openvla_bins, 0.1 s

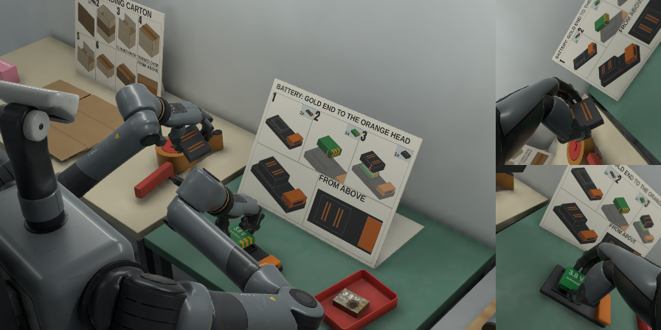R -22 149 1742, 0 78 63, 79 -39 48, 39, tips 16 18 123, 26 73 125, 6 74 124, -14 42 56. L -131 -56 1844, 6 58 81, -83 48 -28, 52, tips 17 -13 124, 27 -82 125, 6 -82 125, -14 -43 57. Camera 1173, -5 -82 -57

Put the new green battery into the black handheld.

128 131 130 128 128 128 65 129 128 128 128 128 128 128 128 128 128 129 128 128 128 128 128 128 128 100 128 128 128 128 128 128 128 128 128 128 128 128
